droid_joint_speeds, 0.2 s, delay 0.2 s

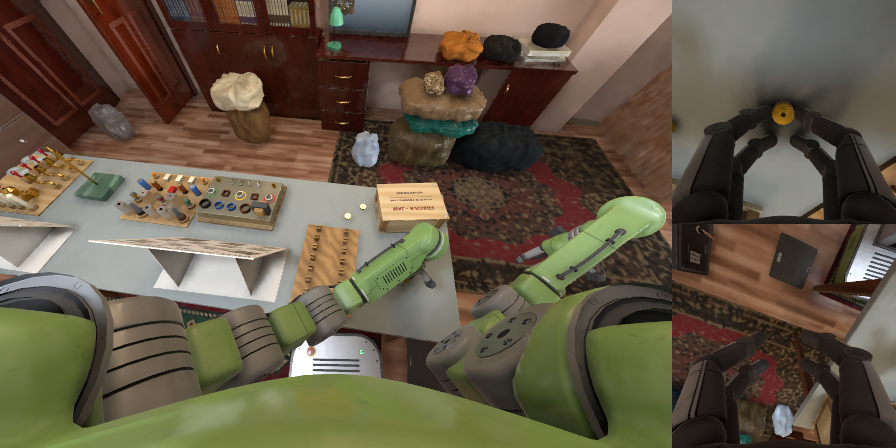R joints 54 5 50 63 75 -164 -84, 352 -572 137, 0 0 -100, -26 97 0, 38, tips 18 -27 146, 18 27 147, -18 27 147, -18 -27 146. L joints -57 21 17 64 135 126 133, 355 -219 15, 0 0 -100, -51 86 0, 21, tips 18 18 147, 18 -20 147, -18 -15 146, -18 15 147. Torso joints 721. Base. Camera 101 -2 757, 52 1 -85, 2 -100 0

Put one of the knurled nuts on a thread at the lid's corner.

[0.00, -0.01, 0.01, 0.00, 0.00, 0.00, 0.00, 0.70, 0.000, 0.000, 0.000, 0.000, 0.000, 0.000, 0.000, 0.000, 0.000, 0.000, 0.000, 0.000, -0.01, -0.09, 0.36, 0.08, -0.41, 0.61, -0.40, 0.97, 0.000, -0.025, -0.008, 0.000, 0.038, -0.017, 0.000, 0.032, -0.016, 0.000, -0.029, -0.016, 0.000, 0.000, 0.000, 0.00]
